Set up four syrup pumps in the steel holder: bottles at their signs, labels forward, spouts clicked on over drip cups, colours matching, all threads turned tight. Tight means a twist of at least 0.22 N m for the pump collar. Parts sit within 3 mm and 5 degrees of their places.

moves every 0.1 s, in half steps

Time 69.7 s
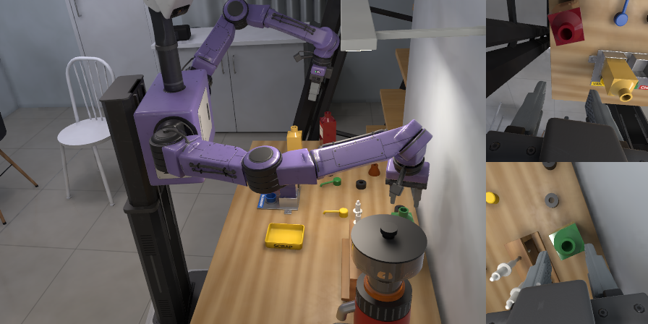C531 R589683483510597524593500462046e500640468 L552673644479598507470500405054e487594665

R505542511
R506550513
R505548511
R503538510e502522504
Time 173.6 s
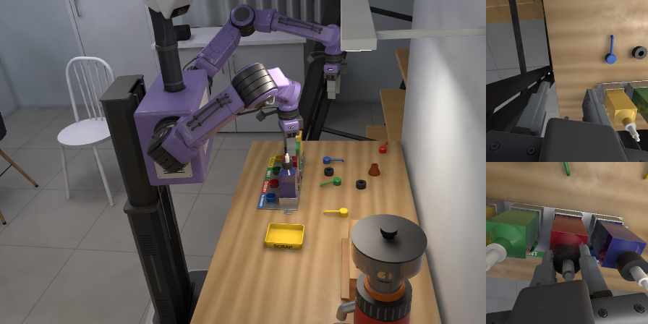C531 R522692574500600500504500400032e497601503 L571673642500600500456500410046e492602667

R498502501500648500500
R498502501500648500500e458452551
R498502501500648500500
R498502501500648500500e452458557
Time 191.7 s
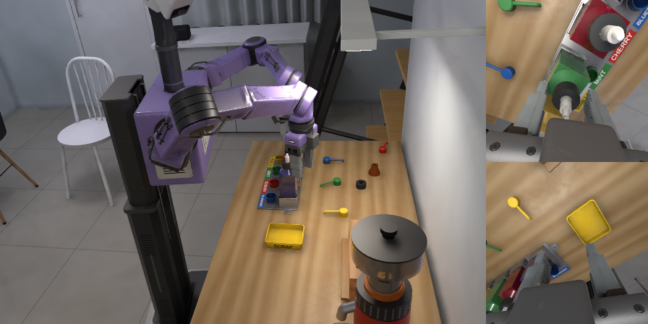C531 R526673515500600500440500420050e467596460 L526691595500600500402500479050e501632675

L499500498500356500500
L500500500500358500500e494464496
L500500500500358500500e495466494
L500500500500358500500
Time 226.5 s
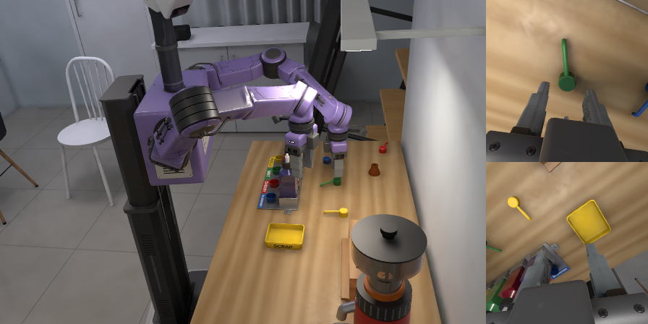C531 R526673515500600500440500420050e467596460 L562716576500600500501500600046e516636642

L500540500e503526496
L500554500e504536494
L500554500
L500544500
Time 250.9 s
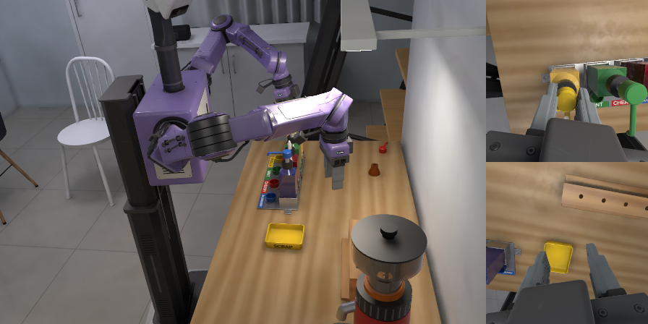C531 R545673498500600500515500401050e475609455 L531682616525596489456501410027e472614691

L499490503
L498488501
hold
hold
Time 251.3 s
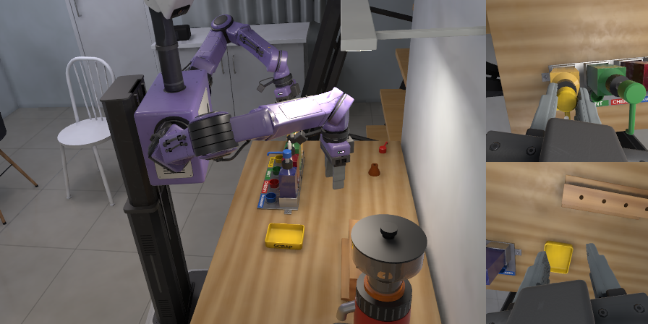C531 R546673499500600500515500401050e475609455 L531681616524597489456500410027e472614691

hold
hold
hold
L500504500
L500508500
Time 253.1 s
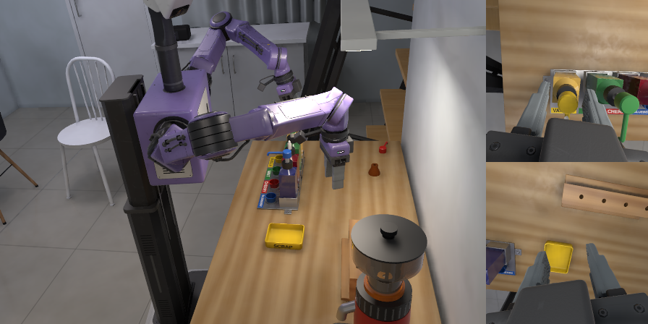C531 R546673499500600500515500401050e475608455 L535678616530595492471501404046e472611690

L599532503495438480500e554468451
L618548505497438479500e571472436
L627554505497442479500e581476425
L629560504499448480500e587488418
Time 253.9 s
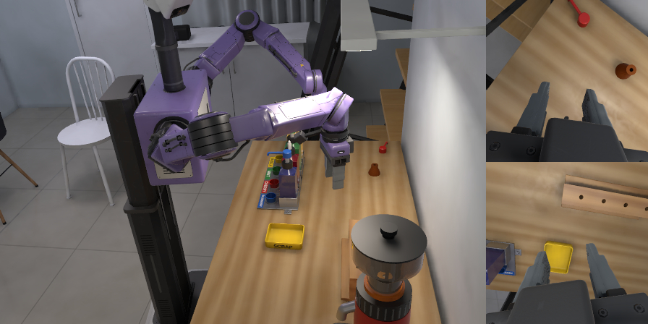C531 R546673498500600500515500401050e475608455 L574695618545588514529500404046e496607667

L627564505503466488500e579552411
L627564505505468487500e573564409
L625564506505468488500e567578409
L623566507504470489500
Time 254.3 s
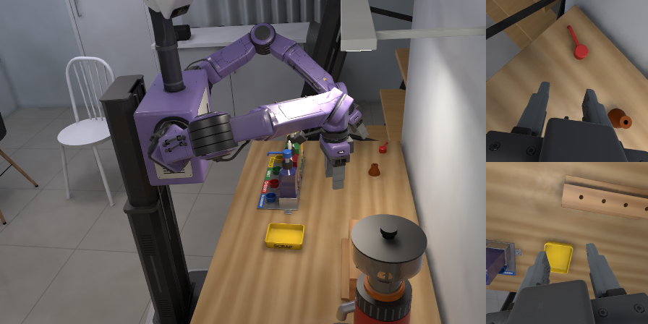C531 R546673498500600500515500401050e475608455 L594705619547585525546500411046e509616652

L617566508504472489500
L596564511503476492500
L571554512503482492500
L541536511
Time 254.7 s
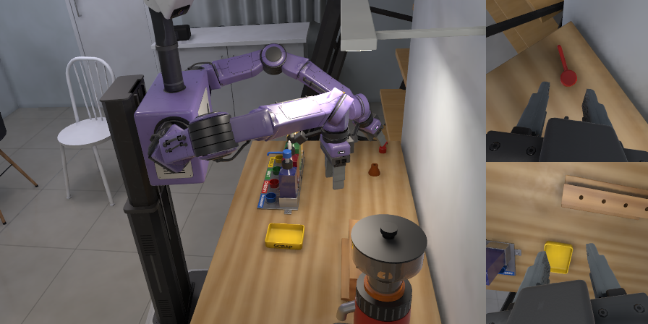C531 R546673498500600500515500401050e475609455 L608714621546583532556500417046e516631639

hold
hold
L503502501
hold
hold
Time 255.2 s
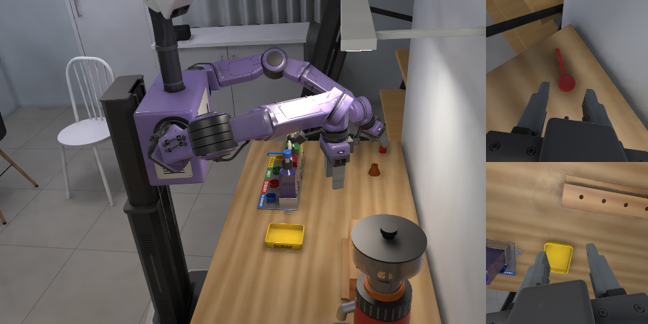C531 R546673498500600500515500401050e475609455 L611716622547582533558499418046e517635637

hold
L508516507500498500500
L517532512
L523546515
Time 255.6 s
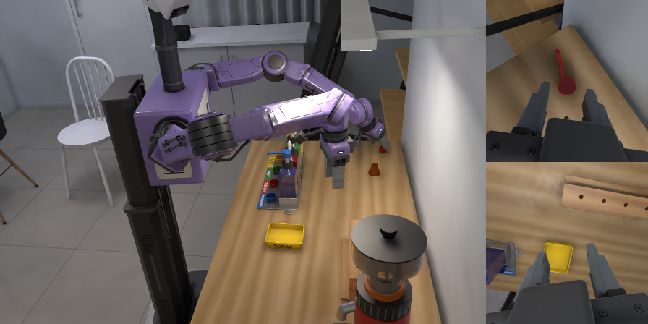C531 R546673498500600500515500401050e475609455 L612719623547582533558499419046e517637636

L526546516
L520536515
L514526511
L508514507
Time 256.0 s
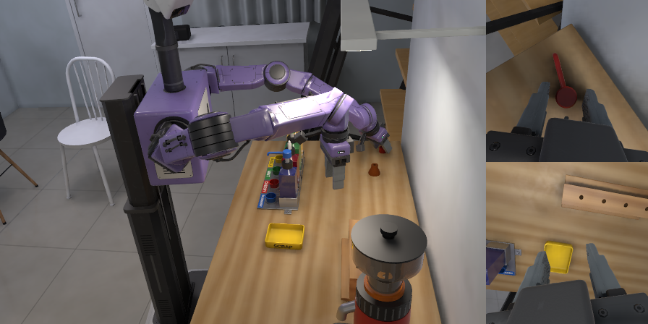C531 R546673498500600500515500401050e475609455 L616725625547582533559500419046e518645632

L504508505500500500460
L503502501500500500460
L500502500500500500460
L500500500500500500490
L499496498500502500490
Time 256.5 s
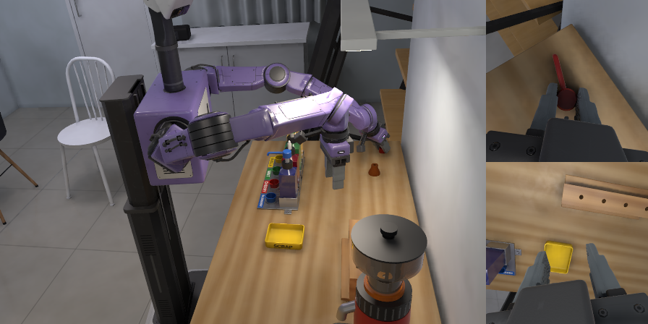C531 R546673498500600500515500401050e475609455 L616726625547582533559500419027e518647632

L491480491500510500490
L481458483500522500500e497436548
L470436475500546500500e489408579
L462422467500570500500e476398601
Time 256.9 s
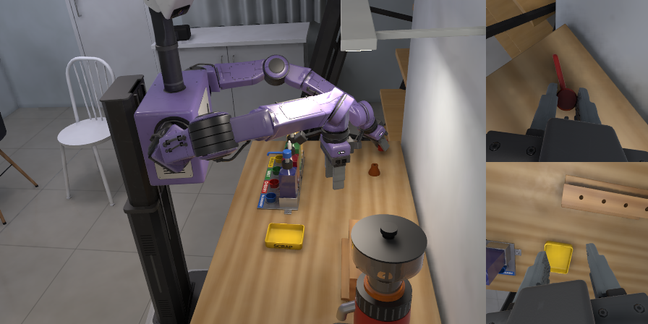C531 R546674498500600500515500401050e475609455 L615722624549582530553500415027e517639638

L458412460500590500500e463408616
L454410456498602501500e455432622
L453408454498608501500e451460619
L453408454498610501500e449488614
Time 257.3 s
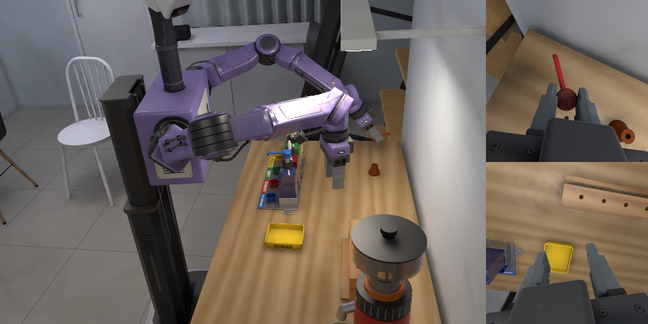C531 R546673498500600500515500401050e475608455 L607707617557582500500500400027e511626656

L452406457500610500500e451510601
L450406457499610498500e459526585
L444408458499610498500e469532564
L440412458497610499500e480530541
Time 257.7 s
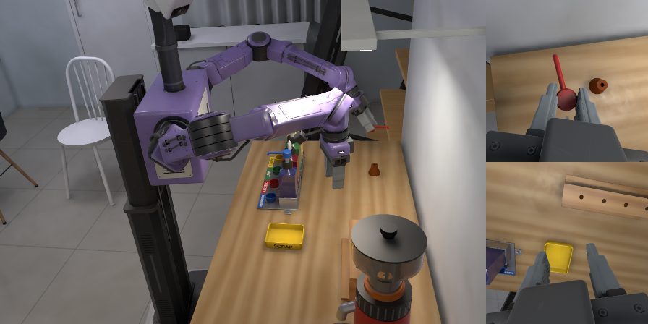C531 R546673499500600500515500401050e475608455 L599693610547582468444500417027e504628670

L432416455497610499500e491528522
L426422454497612499500e502522504
L416430452498612501500e512516488
L412438452498612501500
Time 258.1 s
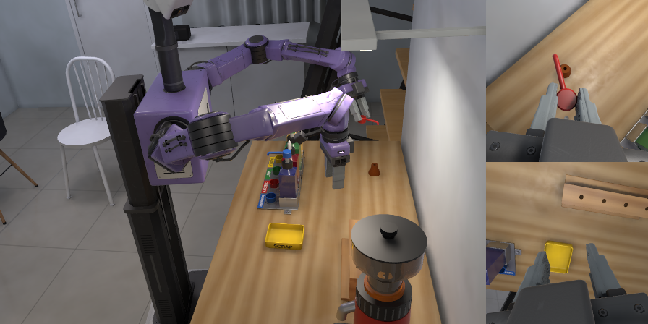C531 R546673499500600500515500401050e475609455 L588680602521582447407500463027e503632672

L405446451498610501500
L402456450498610501500
L399466451498610501500
L398474454498612501500e534500441
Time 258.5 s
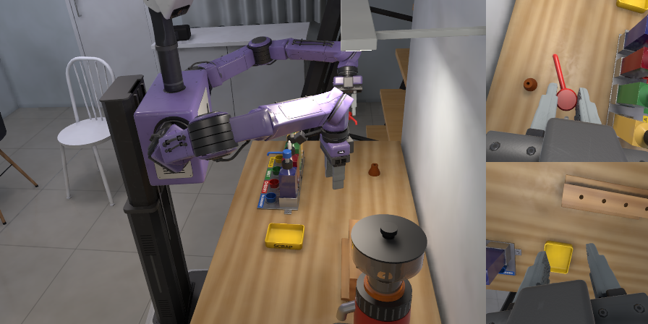C531 R546673499500600500515500401050e475609455 L573672595488582445402500522027e507631667

L396484455499612503500e532504438
L397490457499612503500
L399496458499610503500
L400498460498610501500
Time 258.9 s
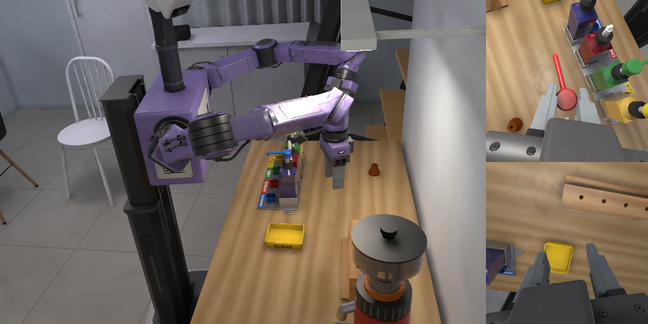C531 R546673499500600500515500401050e475608455 L558670588461582459427500568027e511631657

L402500459500610500500
L403500460500610500500e520488426
L406500461501610502500
L411500463501608502500e507468423
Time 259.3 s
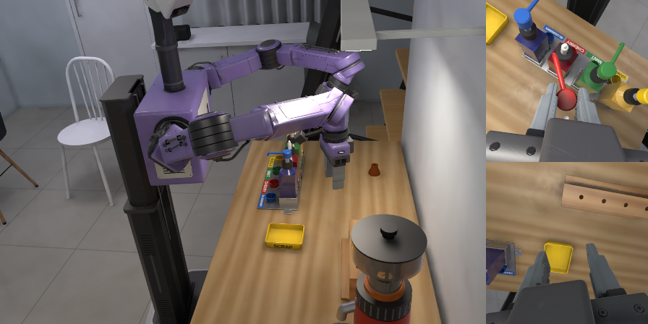C531 R546673498500600500515500401050e475608455 L541670581444582493487500599027e514629646

L415500463500606500500e498448423
L421500465500600500500e492438424
L432498471500584500500e488444435
L449500478501564502500e488456448
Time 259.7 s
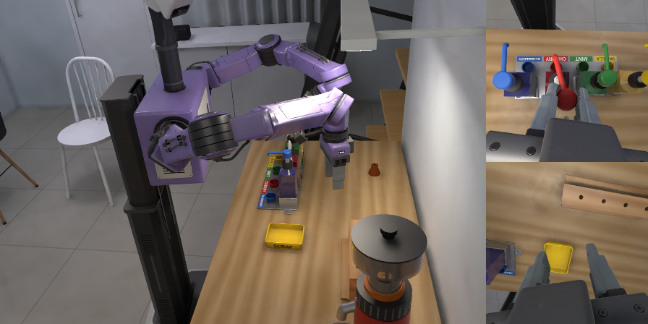C531 R546673498500600500515500401050e475608455 L528670575449582524542500591027e514621634

L470500488501540502500e491472467
hold
L495500498
hold
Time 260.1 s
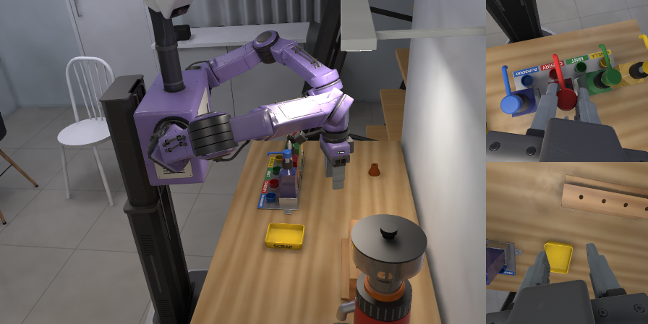C531 R546673498500600500515500401050e475608455 L524670573453582533557500582027e513617630

hold
hold
L492508506
L483518511
L480524514499498498500
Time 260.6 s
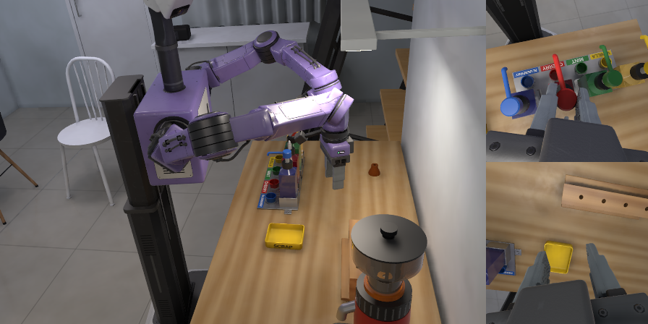C531 R546673498500600500515500401050e475608455 L523671574453582533557500582027e513618631

L484528512
L490528507500498500500
L496530502
L498532501
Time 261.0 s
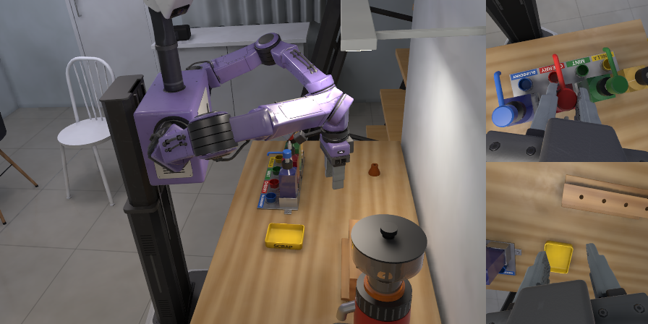C531 R546673499500600500515500401050e475608455 L521676575453582533556500583027e514621634

L500530500
L498528501
L496528502
L495526503
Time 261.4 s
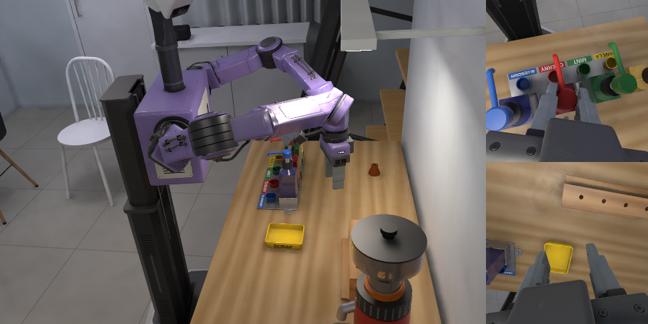C531 R546673498500600500515500401050e475608455 L521680575453582533556500583027e515624634

L495528504
L495528504
L495524504
L497516504500500500500
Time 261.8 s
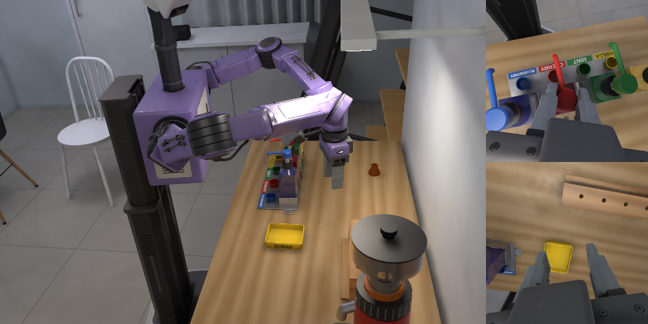C531 R545673498500600500515500401050e475608455 L521680575453582533556500583027e515624634

L500504500
L500498500
L500492500
L500490500
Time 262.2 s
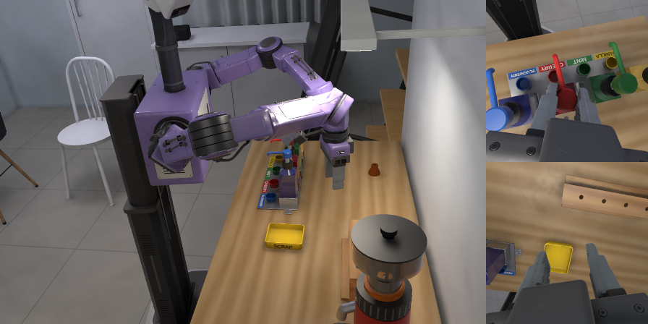C531 R546674498500600500515500401050e475609455 L521680575453582533556500583027e515624634

hold
hold
hold
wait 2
L500502500
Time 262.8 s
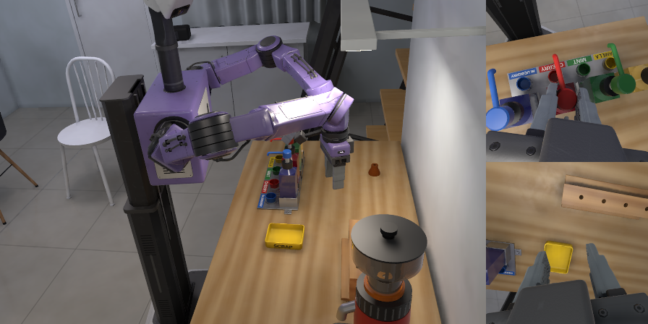C531 R546673498500600500515500401050e475608455 L521679575453582532556500583027e515623634

L500506500
hold
L500504500
hold
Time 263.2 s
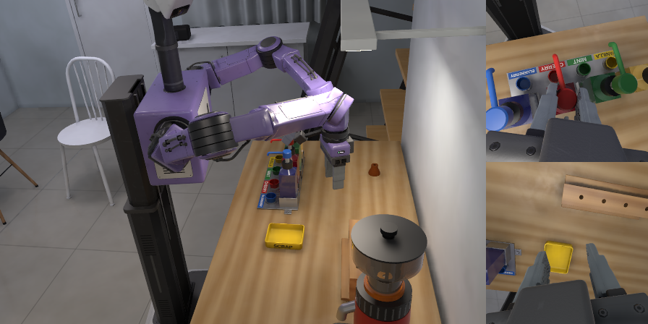C531 R546673498500600500515500401050e475608455 L521680575453582532556500583027e515624634

L500500500500500500519
hold
hold
hold
L498496501
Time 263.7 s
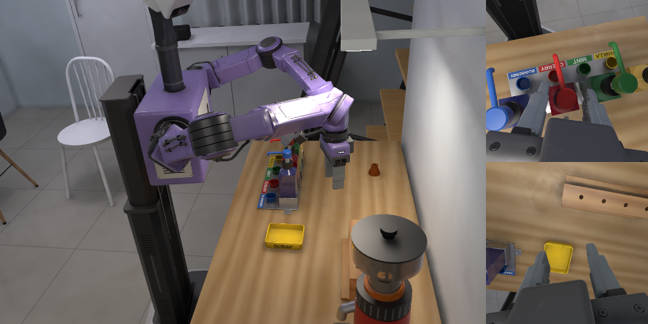C531 R546673498500600500515500401050e475608455 L521680575453582532556500583046e515624634

L496478502
L493456503499500498500e491474509
L475436508495500494500
L453422514492500488500
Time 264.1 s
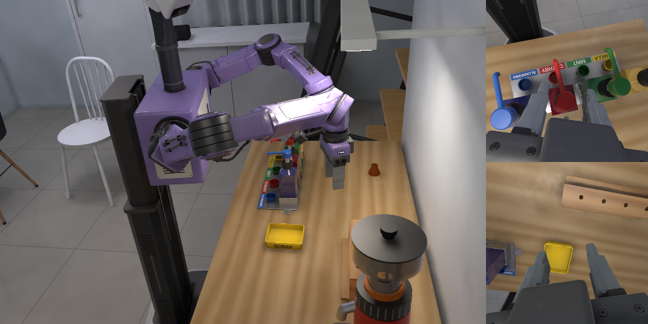C531 R546673498500600500515500401050e475608455 L520676575453582532556500583046e514620636

L430410521489500483500
L415404526487500482500
L405400528486500480500
L405404528486500480500e451442568
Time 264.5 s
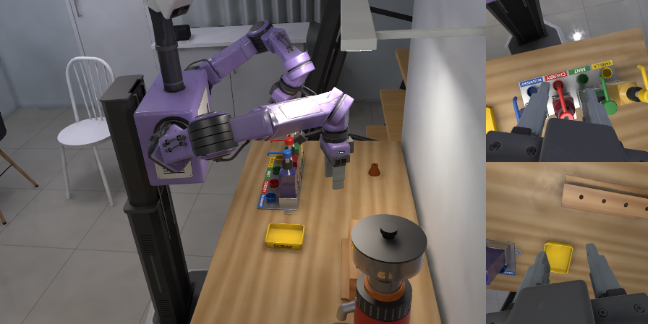C531 R546673498500600500515500401050e475609455 L508660579462589526556500583046e508610646

L417416525489500483500e454452556
L434436519491500486500
L457460512
hold
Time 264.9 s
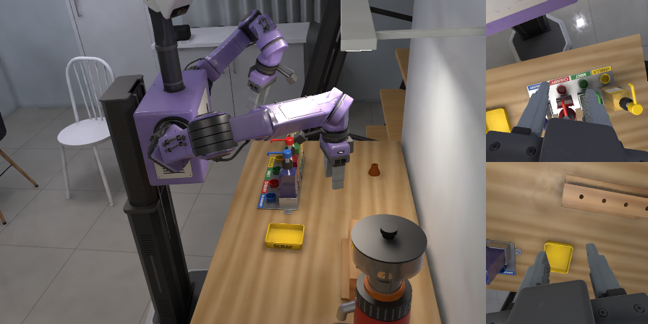C531 R546673499500600500515500401050e475609455 L496649582471593521556499583046e501604654

L492492502
hold
hold
hold
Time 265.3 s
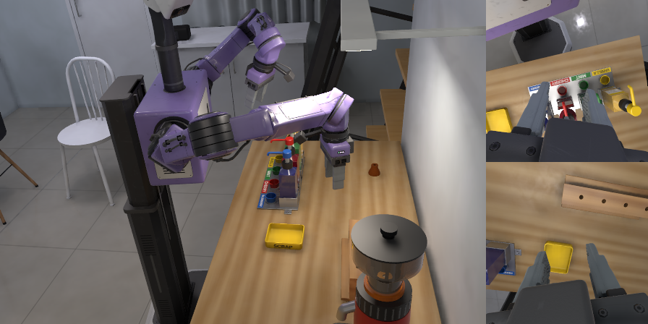C531 R546673498500600500515500401050e475609455 L495648583471593520556499583046e501603654

R487502477500492500500
R473506453500484500500
R454510420500474500500
R439512396500464500500e419562430
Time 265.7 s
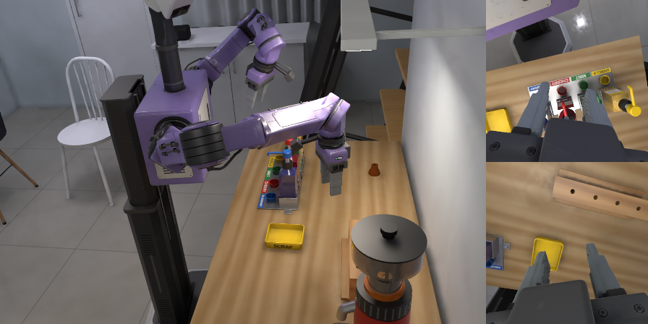C531 R541674490500600500524500403050e470611450 L495648583471593520556500583046e501603654

R431514380500458500500
R425516374500456500500
R425516374498456501500
R427516378498456501500
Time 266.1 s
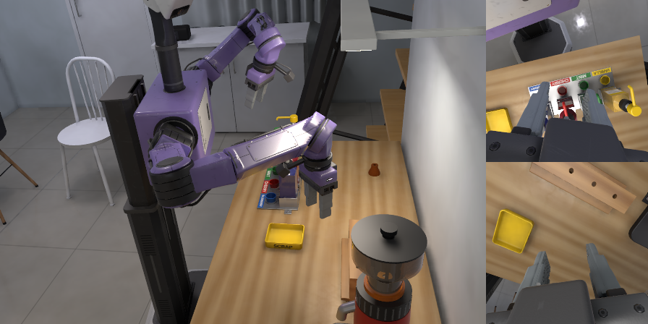C531 R530676470501600501547500412050e454625439 L495648583471593520556500583046e501603654

R438514395498462501500
R451512417498470501500
R468508449
R484504472498490501500
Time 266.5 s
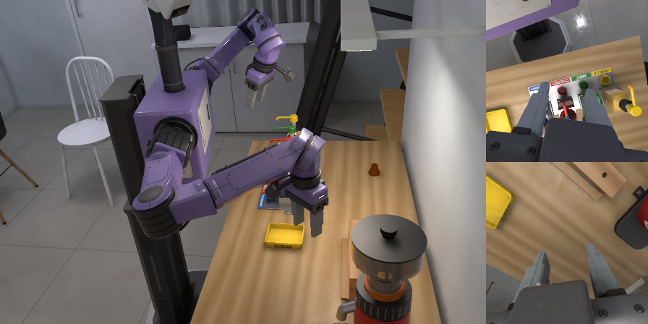C531 R522678458501600501560500420050e443639435 L495648582471593521556500583046e501603654

R495502489
R498500496
hold
hold
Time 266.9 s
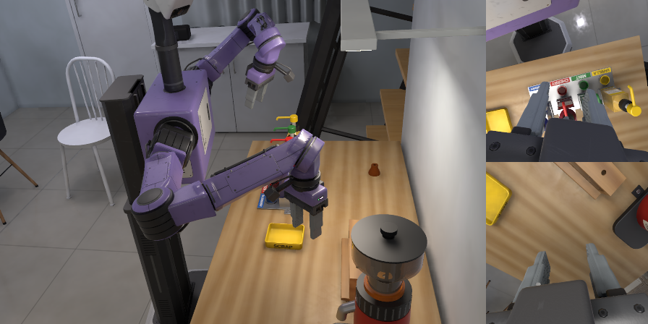C531 R522678457501600500561500421050e443641435 L495648583471593521556500583046e501603654

hold
hold
hold
hold
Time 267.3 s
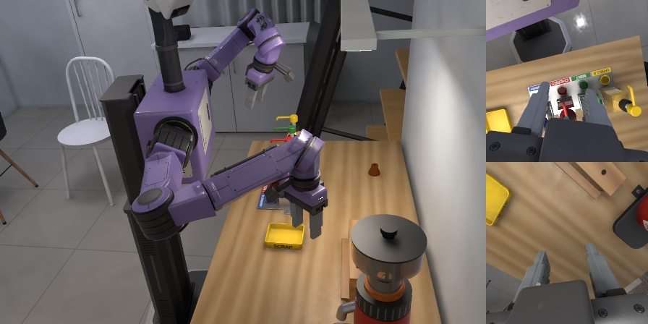C531 R522678457500600500561500421050e443641435 L495648583471593521556499583046e501603654

done
